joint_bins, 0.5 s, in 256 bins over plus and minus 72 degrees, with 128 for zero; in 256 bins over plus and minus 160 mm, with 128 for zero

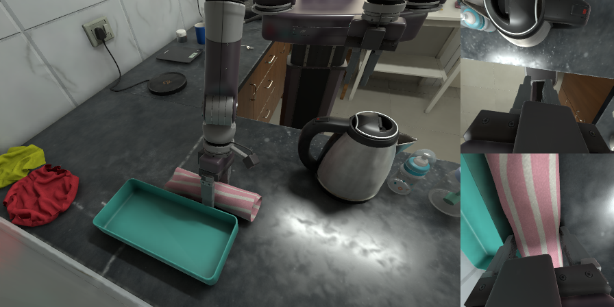R joints 9 64 16 78 -18 4 111, 561 -275 31, 31 -7 -95, -93 19 -31, 80. L joints -32 -9 54 102 -3 29 21, 320 31 229, 7 -1 -100, -24 -97 0, 24. Torso joints 845. Base. Camera 847 -144 508, -65 -19 -74, -21 98 -7

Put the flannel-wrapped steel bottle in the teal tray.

128 126 125 133 132 129 124 121 128 128 128 128 128 128 128 64 128 128 128 128
